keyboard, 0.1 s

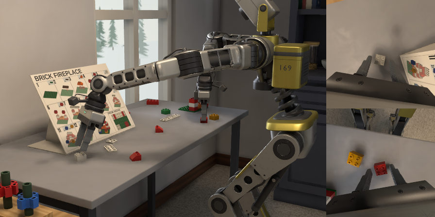R 182 451 1843, 0 100 0, -14 0 -99, 50. L -269 426 1348, -33 93 -18, -47 0 88, 50. Base. Camera 479, 0 22 98, 100 0 0

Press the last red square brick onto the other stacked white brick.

R> f1
